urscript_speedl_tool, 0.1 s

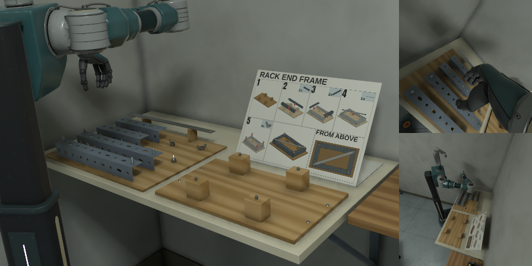R -389 391 1621, -5 99 -12, 45 13 89, 56, tips 15 12 124, 21 82 126, 4 83 125, -12 82 122, -27 85 109. Base. Camera 633, -3 34 94, 100 7 0

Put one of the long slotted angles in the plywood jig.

speedl(in_tool([-0.069, -0.134, 0.233, 0.20, 0.02, 0.41]), a=5)
rq_move(124)
set_thumb([0.000, -0.094, 0.010])
set_index([0.000, 0.032, 0.010])
set_middle([0.000, 0.000, 0.000])
set_ring([0.000, 0.000, 0.000])
set_little([0.000, 0.000, 0.000])
set_base([0.000, 0.000, 0.00])
